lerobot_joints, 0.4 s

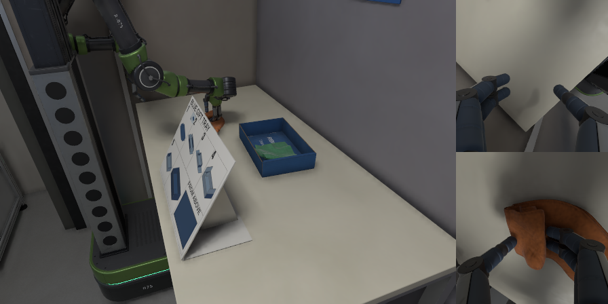R joints -14 10 66 64 -86 77, 447 34 31, -12 39 -91, 26 -88 -40, 44, tips 0 -32 145, 12 29 146, -12 29 146. L joints 8 -48 133 16 -100 21, 189 204 112, 37 4 -93, -78 -52 -34, 66, tips 0 42 146, 12 -41 146, -12 -41 147. Torso joints 748. Base. Camera 156 -1223 625, 24 81 -53, 95 -30 -4
{"right_j1.pos": -14.5, "right_j2.pos": 9.9, "right_j3.pos": 65.9, "right_j4.pos": 64.1, "right_j5.pos": -85.7, "right_j6.pos": 76.6, "right_grip.pos": 35, "right_thumb_x.pos": 0.0, "right_thumb_y.pos": -31.7, "right_thumb_z.pos": 145.0, "right_index_x.pos": 11.5, "right_index_y.pos": 29.2, "right_index_z.pos": 145.9, "right_middle_x.pos": -11.5, "right_middle_y.pos": 29.0, "right_middle_z.pos": 146.2, "left_j1.pos": 8.4, "left_j2.pos": -48.5, "left_j3.pos": 133.2, "left_j4.pos": 16.0, "left_j5.pos": -100.0, "left_j6.pos": 20.7, "left_grip.pos": 52, "left_thumb_x.pos": 0.0, "left_thumb_y.pos": 42.0, "left_thumb_z.pos": 145.7, "left_index_x.pos": 11.5, "left_index_y.pos": -41.2, "left_index_z.pos": 146.4, "left_middle_x.pos": -11.5, "left_middle_y.pos": -40.9, "left_middle_z.pos": 146.5, "t1.pos": 747.6, "forward.pos": 0.0, "left.pos": 0.0, "turn_left.pos": 0.0}

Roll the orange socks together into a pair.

{"right_j1.pos": -20.6, "right_j2.pos": 8.3, "right_j3.pos": 74.0, "right_j4.pos": 49.0, "right_j5.pos": -81.9, "right_j6.pos": 87.1, "right_grip.pos": 36, "right_thumb_x.pos": 0.0, "right_thumb_y.pos": -32.3, "right_thumb_z.pos": 144.7, "right_index_x.pos": 11.5, "right_index_y.pos": 30.4, "right_index_z.pos": 146.1, "right_middle_x.pos": -11.5, "right_middle_y.pos": 30.4, "right_middle_z.pos": 146.3, "left_j1.pos": 8.5, "left_j2.pos": -48.5, "left_j3.pos": 133.2, "left_j4.pos": 16.0, "left_j5.pos": -100.0, "left_j6.pos": 20.7, "left_grip.pos": 53, "left_thumb_x.pos": 0.0, "left_thumb_y.pos": 42.0, "left_thumb_z.pos": 145.7, "left_index_x.pos": 11.5, "left_index_y.pos": -41.3, "left_index_z.pos": 146.3, "left_middle_x.pos": -11.5, "left_middle_y.pos": -41.0, "left_middle_z.pos": 146.4, "t1.pos": 747.5, "forward.pos": 0.0, "left.pos": -0.1, "turn_left.pos": 0.0}
